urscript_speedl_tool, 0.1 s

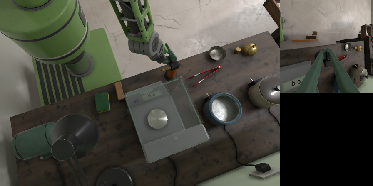R 138 739 392, 41 87 28, 80 -49 34, 0. Camera 860, -1 96 29, 100 1 0

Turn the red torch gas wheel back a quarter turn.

speedl(in_tool([0.001, 0.008, 0.003, -0.69, 0.01, -0.06]), a=5)
rq_move(254)
